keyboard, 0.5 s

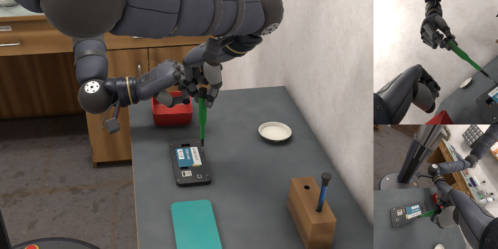R 30 469 788, 5 100 6, -78 0 63, 1, tips 15 37 124, 16 62 125, 7 45 63, -10 43 56, -22 42 51. L 26 528 903, 85 49 20, -51 86 5, 0, tips 21 -44 81, 17 -48 124, 6 -44 74, -10 -40 66, -23 -38 60. Base. Camera 1489, 0 56 83, 100 1 0

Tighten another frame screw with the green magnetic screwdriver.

R> a1 s2 e27 x1
